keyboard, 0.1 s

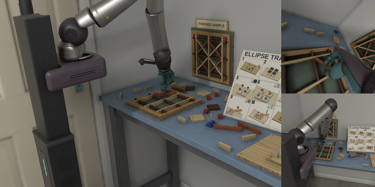R 69 575 1561, -1 100 -7, 16 7 98, 15, tips 15 31 125, 24 61 125, 6 62 125, -10 40 66, -21 39 60. Base. Camera 1508, -3 35 94, 100 8 0

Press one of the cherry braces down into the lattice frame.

> a1 f4 w1
